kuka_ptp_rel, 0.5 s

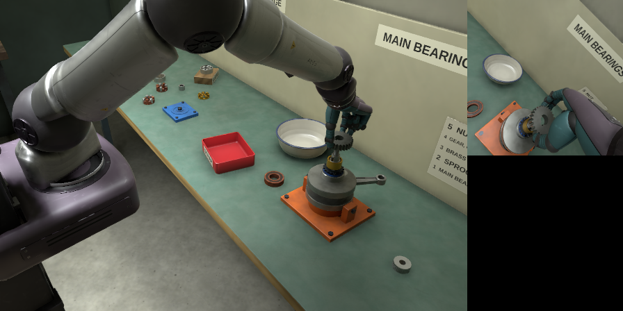R joints 67 54 58 94 -52 24 1, 588 -204 218, 0 0 -100, 99 10 0, 54, tips 15 13 124, 24 82 125, 6 83 125, -10 42 56, -22 41 51. Torso joints 812. Base. Camera -71 -602 692, 53 62 -58, 75 -66 -1

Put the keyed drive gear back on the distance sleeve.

PTP_REL {A1 -2.21, A2 2.82, A3 -4.32, A4 0.11, A5 -2.08, A6 -4.25, A7 0.18}
GRIP(38.4)
SET_thumb({thumb_x 2.6, thumb_y 19.9, thumb_z -9.0})
SET_index({index_x -0.7, index_y -11.2, index_z -3.1})
SET_middle({middle_x -1.1, middle_y -9.8, middle_z -3.5})
